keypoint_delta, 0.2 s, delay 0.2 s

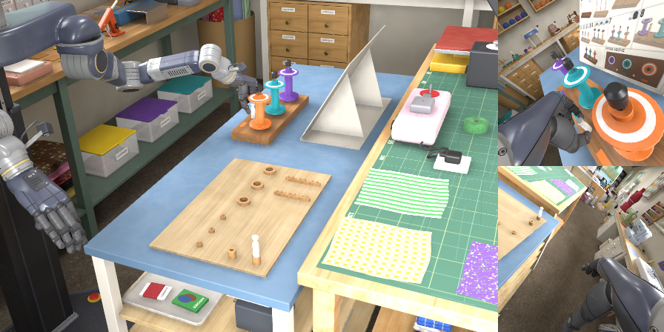R -402 635 919, 0 100 0, 85 0 -53, 96, tips 15 -12 123, 21 106 124, 4 106 125, -13 107 122, -28 104 102. L -26 742 1744, 17 98 -7, -64 6 -76, 12, tips 15 -27 124, 15 -67 125, 6 -42 72, -10 -41 65, -22 -40 58. Base. Camera 808, -2 48 88, 100 5 0

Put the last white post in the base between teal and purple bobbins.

R500500500 L500431499498500496504499503t500500500i500500500m500498502r500501501l500500501 B500500500
